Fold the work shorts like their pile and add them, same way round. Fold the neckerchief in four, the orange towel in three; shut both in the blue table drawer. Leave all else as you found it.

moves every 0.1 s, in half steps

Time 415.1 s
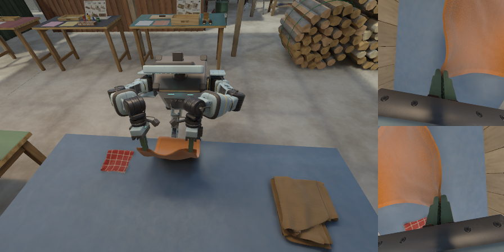C546 R444662370508593465493466406003e398641445 L498665366487594467507534594003e555643433

hold
L500500498
R500508500 L500508498
R500520498 L500518500e508504499
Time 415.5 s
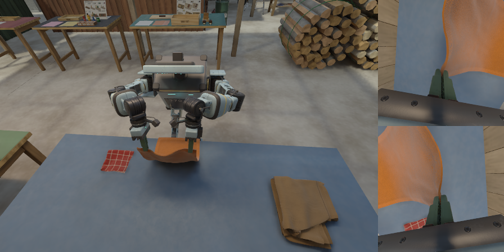C546 R445663369508593465493465406003e398641445 L498666365487594467507534594003e555643433

R498532498 L500530498e512508499
R500538498 L500538498
R500542500 L500542498
R500542500502500500500 L502544500502500500500
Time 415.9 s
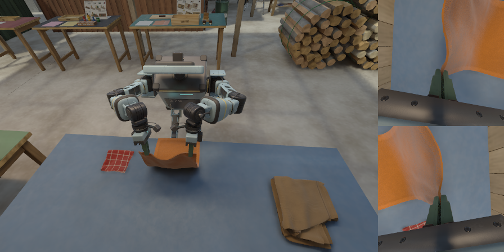C546 R445670369508593465493466406003e395645445 L498673365487594467507534594003e558646432

R500542502504500500500 L500542502504502500500
R500542502506500500500 L500542502504500500500
R500544502506500500500 L500540500504500500500
R500542502506500500500 L500542500506500500500
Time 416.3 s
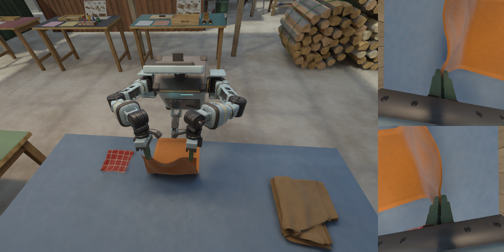C546 R445680369509595469493470405003e394650444 L498683366488595471507530595003e559651431

R500542502506500500500 L500542502506500500500
R500542504506500500500 L500542504506500500500
R500542506506500500500 L502540504506500500500
R500542506506500500500 L500542506506500500500
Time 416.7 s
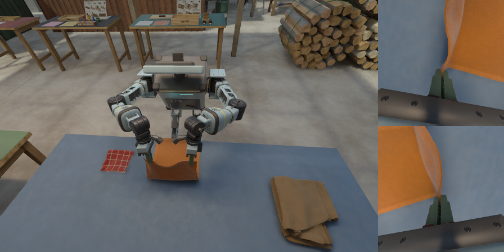C546 R445690370509596474493474404003e393655443 L499692366488596476507525596003e559656430

R501540508506500500500 L501542508506500500500e504512498
R501540510506500500500 L501540508506500500500
R499532508506500500500 L501532508506500500500
R500524506 L500524506
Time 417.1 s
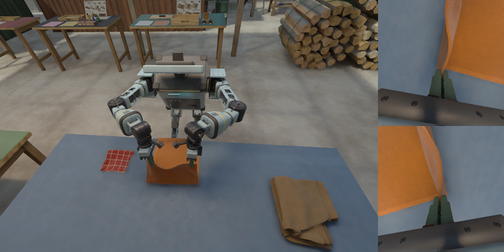C546 R445697372509597478493478403003e392658443 L498700368489597480507521597003e560659430

R500510504502500500500 L500512504502500500500
hold
R500500500
hold
hold
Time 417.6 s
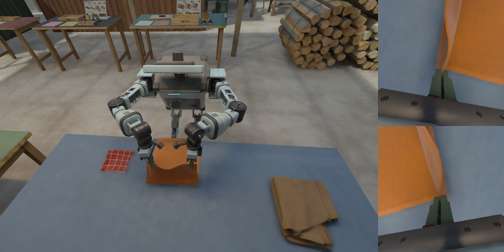C546 R445698372509597478493479403003e392659443 L499701368489597480507521598003e560660430

hold
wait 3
R500502506496500500500 L502502506496500500500
R499506516490500501500 L503506514490500501500
R498512526484500501500 L506512524484500503500
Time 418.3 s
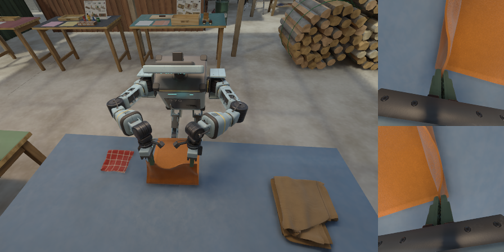C546 R445699373509597476493477403003e389660444 L499701369489597478507523597003e563661430

R498516532480500501500 L504514532480502503500
R498518534480500501500 L506518534480502503500
R498520532480500501500 L504522532480500503500
R500524530480500501500 L504524530480500503500
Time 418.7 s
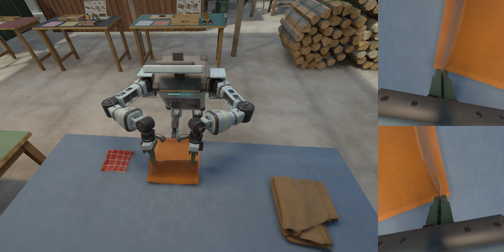C546 R444703381507591460493461408003e379662448 L500705377487592462507539592003e574664433

R500526530480500501500 L504524528480500501500
R500526528482500501500 L504528528480500501500
R500528526484500499500 L502528526480500501500
R502530524482498499500e479510514 L502530524482500501500
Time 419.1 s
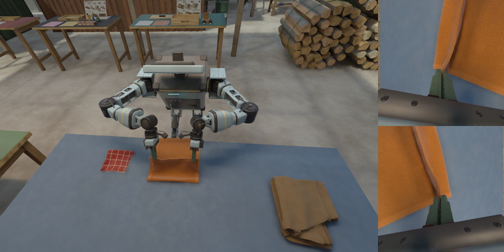C546 R444708386506586449494449414003e373666451 L501710382486586451506550586003e580668436

R500532524482500501500e483514511 L502530522482502503500
R500530524484500501500 L504532522482502503500e521516511
R502534522486500501500 L504534522484500501500
R501534520486500501500 L501532520486500501500
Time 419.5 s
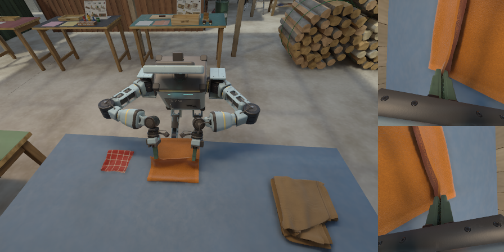C546 R445716392506578437494438422003e370670453 L501718388485578439506562578003e584672438

R499534518486500501500 L501532518486500503500
R499528514488500501500 L501528514488500503500
R501520510492500501500 L501520508490500501500
R500510506496500500500 L500510504
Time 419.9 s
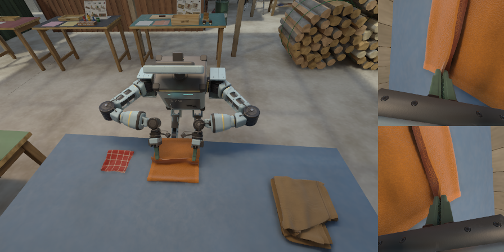C546 R444722395505572431495431428003e369675455 L502724391484572432505569572003e585677439

R500504502
hold
hold
hold
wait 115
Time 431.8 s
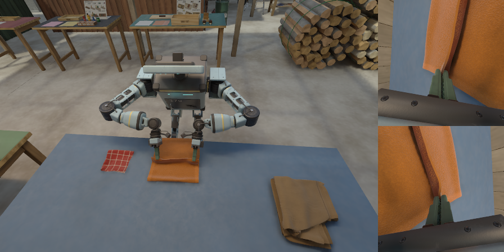C546 R444722395505572431495431428003e369675455 L502725391485572432505569572003e585678439

R500508506498500500500 L500510504498500500500
R501518514494498500500 L501520510494500500500
R501522516494498500500 L501522514494500500500
R501522514496500500500 L503520514494500500500
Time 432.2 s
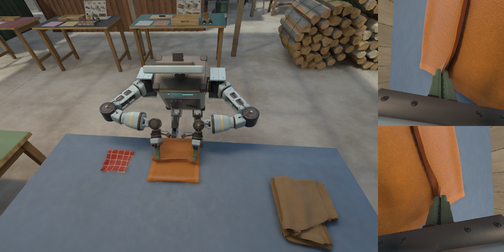C546 R445725397506570429495429430003e368678455 L502728393485570431505571570003e586680439

R501520512496500500500 L503520510494500500500
R501518510496500500500e498508502 L501516508
R498510506e502502500 L500510506
R500504502 L500506504498500500500
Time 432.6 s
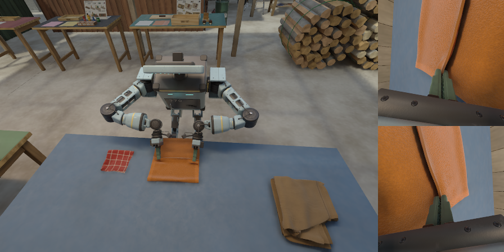C546 R445729399505568427495427432003e368680456 L502731395484568429505573568003e586683440

hold
R500502500
hold
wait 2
R498496498498500500509 L500496498500500502510
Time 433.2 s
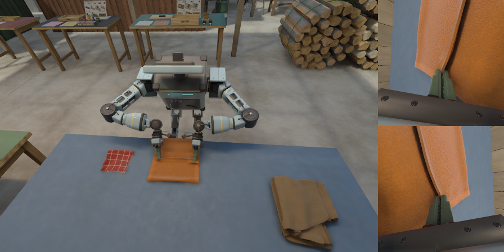C546 R445729400505568427495427432003e368680456 L502732395485568428505573568003e586684440

R498492496498500500519 L500492496500500502520
R500490494 L500490494
R500492496500500500506 L500492496500500500506
R501494508502500500500 L501494508502500500500
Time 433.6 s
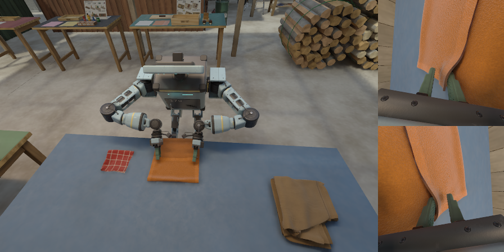C546 R444727399505567426495426432026e368679456 L502730394484568428505573568026e586683440

R501496520504500500504 L501496520504500500504
R502496528504500500500 L502496530504498500500
R502492534506500500510 L502494534504500500510e500490500
R502482528 L502484528504500500500
